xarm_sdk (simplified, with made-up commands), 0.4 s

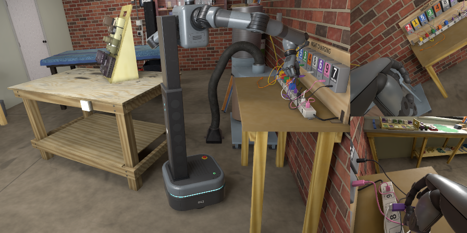R 540 -428 1027, 32 -30 -90, -87 -48 -15, 0, tips 16 37 108, 24 50 109, 6 45 63, -14 43 57. L 180 522 1141, 9 -15 -99, -93 34 -13, 11, tips 17 -27 108, 26 -66 109, 6 -43 75, -13 -40 67. Base. Camera -414 -1648 1438, 17 90 -39, 97 -22 -8
right.set_servo_cartesian([540.4, -428.1, 1027.4, -170.7, -24.7, -65.0])
right.set_gripper_position(0)
right.move_thumb(16.0, 37.1, 107.6)
right.move_index(24.2, 49.9, 109.1)
right.move_middle(5.6, 44.7, 62.9)
right.move_ring(-13.6, 43.3, 56.6)
left.set_servo_cartesian([180.3, 522.3, 1141.2, -172.2, -6.1, -110.7])
left.set_gripper_position(101)
left.move_thumb(17.3, -26.7, 107.7)
left.move_index(25.7, -66.0, 108.8)
left.move_middle(5.6, -43.4, 74.9)
left.move_ring(-13.1, -40.3, 66.7)
base.move(0.0, 0.0, 0.0)

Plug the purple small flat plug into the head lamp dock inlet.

right.set_servo_cartesian([561.2, -436.0, 1027.1, -175.3, -29.7, -55.2])
right.move_thumb(18.8, 48.1, 102.3)
right.move_index(23.2, 39.5, 101.6)
right.move_middle(5.6, 44.7, 62.8)
right.move_ring(-13.5, 42.9, 56.5)
left.set_servo_cartesian([180.1, 522.1, 1141.3, -172.2, -6.1, -110.7])
left.set_gripper_position(100)
left.move_thumb(17.4, -26.4, 107.7)
left.move_index(25.8, -65.9, 108.8)
left.move_middle(5.6, -43.4, 75.0)
left.move_ring(-13.1, -40.3, 66.6)
